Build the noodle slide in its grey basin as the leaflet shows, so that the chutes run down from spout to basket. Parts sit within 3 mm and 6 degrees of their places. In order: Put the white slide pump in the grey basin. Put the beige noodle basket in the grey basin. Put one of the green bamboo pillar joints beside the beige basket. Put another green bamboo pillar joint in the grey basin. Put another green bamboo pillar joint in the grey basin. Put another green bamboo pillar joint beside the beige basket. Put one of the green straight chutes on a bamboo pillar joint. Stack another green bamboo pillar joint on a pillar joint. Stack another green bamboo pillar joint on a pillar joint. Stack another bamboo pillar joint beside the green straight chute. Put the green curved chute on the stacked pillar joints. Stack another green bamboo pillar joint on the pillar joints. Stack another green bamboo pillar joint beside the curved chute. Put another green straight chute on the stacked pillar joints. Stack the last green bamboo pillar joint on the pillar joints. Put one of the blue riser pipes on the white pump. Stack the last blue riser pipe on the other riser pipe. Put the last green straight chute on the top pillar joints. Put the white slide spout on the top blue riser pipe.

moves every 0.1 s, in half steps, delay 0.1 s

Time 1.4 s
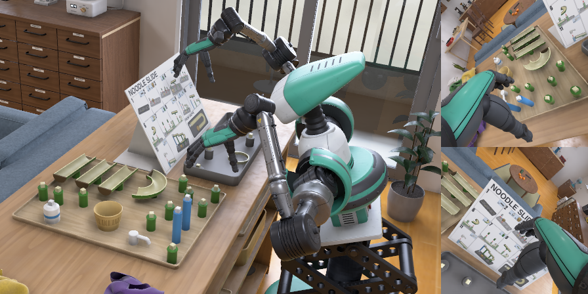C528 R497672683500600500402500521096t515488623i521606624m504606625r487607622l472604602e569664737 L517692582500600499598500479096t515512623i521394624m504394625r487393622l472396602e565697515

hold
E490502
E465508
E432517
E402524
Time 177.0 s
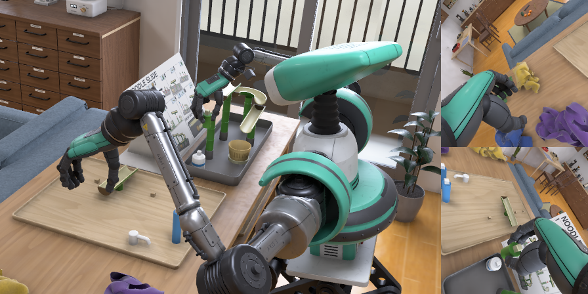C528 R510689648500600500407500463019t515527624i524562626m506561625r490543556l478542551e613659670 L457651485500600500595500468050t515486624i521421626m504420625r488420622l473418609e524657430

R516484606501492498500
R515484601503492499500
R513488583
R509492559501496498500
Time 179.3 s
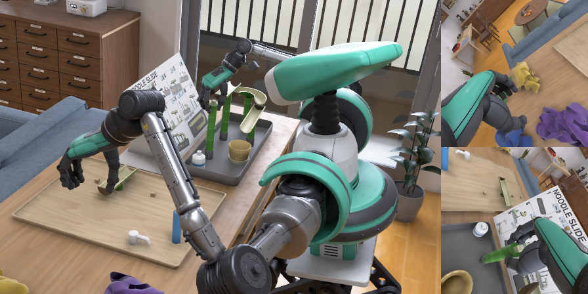C528 R514695678501600501411501454023t515525625i524563626m505563625r490543556l478542551e613659670 L457651485500600500595500468050t515486624i521421626m504420625r488420622l473418609e524657430

R500498500t500498500i500503500m500503500
Rt500493500i500509500m500510500r500498502l500499502
R500492500t500489500i499513500m500514500r500499504l500498503
R500470500t500488500i499514500m501515500r500498507l501498506
R499450490500504500500t500493500l500500504
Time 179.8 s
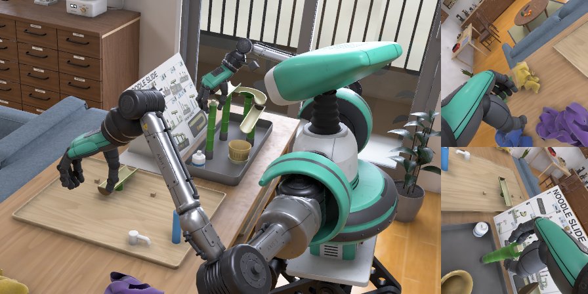C528 R514694678501600501411501454042t515517625i524574626m506574626r490542559l478540554e613659670 L457651485500600500595500468050t515486624i521421626m504420625r488420622l473418609e524657430

R495460453500514500500r500500504l500500503
R489484416500524500500r500500502l500500502
R486506395500532500500r500500502
R485520389499534502500
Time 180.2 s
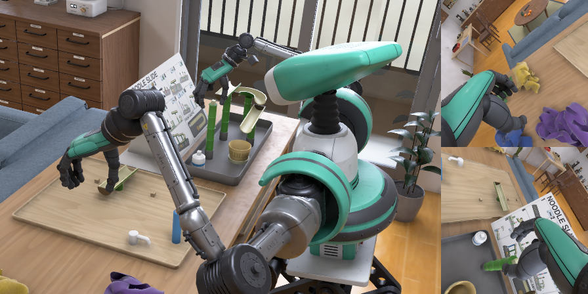C528 R513688669501600501407501463054t515512625i523581626m506581626r490541564l478540558e614658670 L457651485500600500595500468050t515486624i521421626m504420625r488420622l473418609e524657430

R486526387499534502500r500500502l501500501
R485526389499534502500r500499501
R485526389499534502500l500499501
R486528387497534501500e440524515
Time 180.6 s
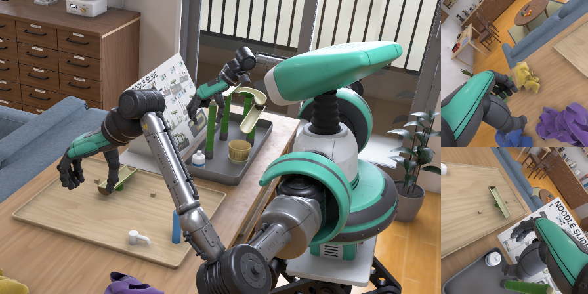C528 R509693642501600502400501490054t515512625i523581626m506581626r490540566l479540559e611660670 L457651485500600500595500468050t515486624i521421626m504420625r488420622l473418609e524657430

R486528387497534501500
R485526389499534502500
R486528387497536501500
R486526387499536502500
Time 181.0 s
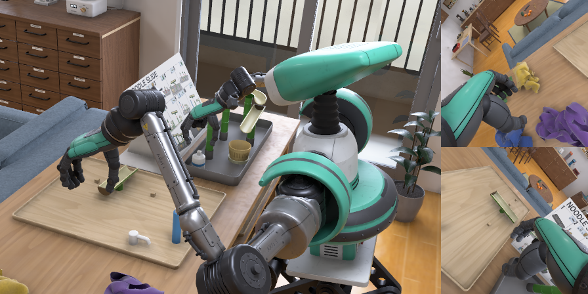C528 R507699622501600501401501512054t515512625i523581626m506581626r490540566l478539560e596665672 L457651485500600500595500468050t515486624i521421626m504420625r488420622l473418609e524657430

R486526387499534502500
R484526386499534502500e346534436
R484526386498534499500e351514421
R487526389498534499500e365488411
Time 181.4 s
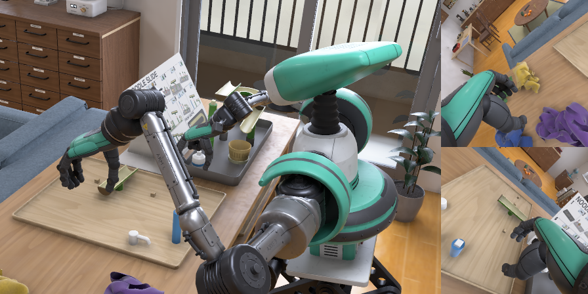C528 R503705595500600500408500540054t515512625i523581626m506581626r490540566l478539560e557674659 L457651485500600500595500468050t515486624i521421626m504420625r488420622l473418609e524657430

R489522404500528500500e392470417
R492516425500522500500e423464432
R496508459e460478459
R500502486e487492487
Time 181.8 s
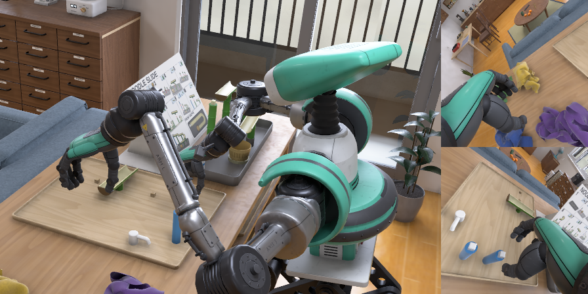C528 R501709578500600501417499556054t515512625i523581626m506581626r490540566l478539560e541670647 L457651485500600500595500468050t515486624i521421626m504420625r488420622l473418609e524657430

hold
hold
R503514502t500503500i500497500m500497500e504492505
R507530504t500505500i500495500m500495500e506484506
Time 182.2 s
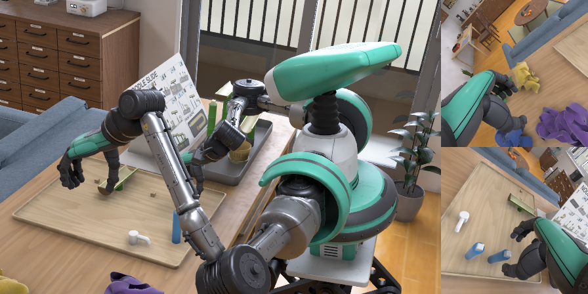C528 R501710576500600500418500557054t515512625i523581626m506581626r490540566l478539560e539668645 L457651485500600500595500468050t515486624i521421626m504420625r488420622l473418609e524658430

R507544504i500495500m500495500e504484505
R505550503t500505500i500494500m500495500e502490504
R501546503t500504500i500494500m500495500e500498500
R499536502t500504500i500493500m500495500
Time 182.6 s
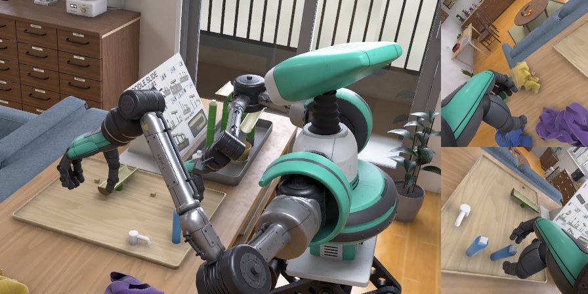C528 R502720577500600500418500557042t515518625i523574626m506575626r490540566l478539560e540666646 L457651485500600500595500468050t515486624i521421626m504420625r488420622l473418609e524657430

R500520500t500504500i500493500m500494500
Rt500505500i500493500m500494500
Rt500505500i500493500m500494500
Rt500505500i500493500m500494500
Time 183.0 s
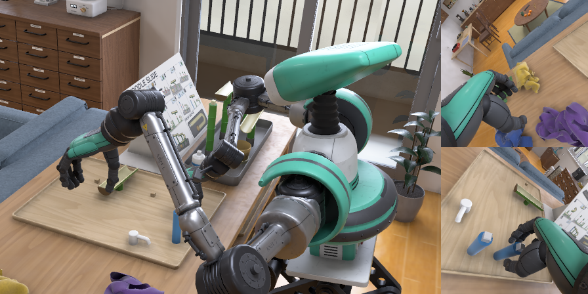C528 R501723577500600500418500557030t515522625i523566626m506568626r490540566l478539560e540667646 L457651485500600500595500468050t515486624i521421626m504420625r488420622l473418609e524657430

Rt500505500i500493500m500494500
Rt500506500i500493500m500494500
R502488501t500501500i500498499m500494500
R502460501m500494500e498468499
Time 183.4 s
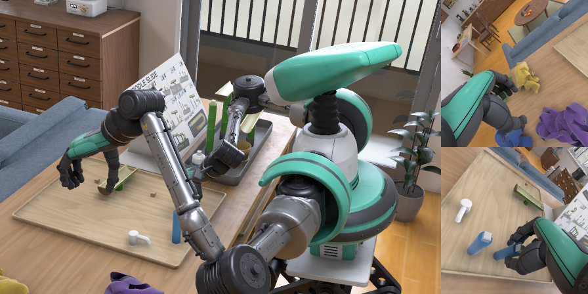C528 R502723577500600500418500557019t515526625i524559627m506561626r490540566l478539560e540667646 L457651485500600500595500468050t515486624i521421626m504420625r488420622l473418609e524657430

R502438516t501509498i499493498m500497498e510442514
R504438553t501518496i499491498m500496497r500500498l501501498e542446545
R506450585500500500500t501519495i499491498r500500497
R507464605i498491497m499494497l501501497
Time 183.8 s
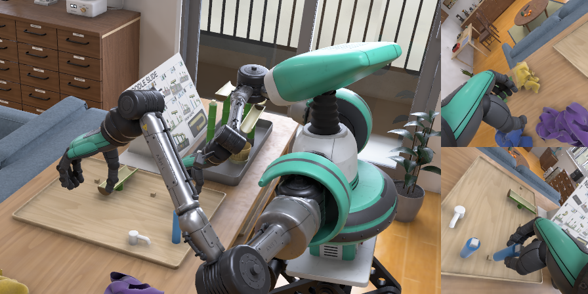C528 R502713582500600501418500557017t515526625i524558626m507559625r490540565l478539559e544658651 L457651484500600500595500468050t515486624i521421626m504420625r488420622l473418609e524657430

R507474613t503518494i497489496m499492496r500500497
R506478614502500501500t504519494i497488495r500500497l500500498e617494565
R507478613t504520494i497487495m500491496l500500498e619500552
R508476611r500500497l500500498e616508538
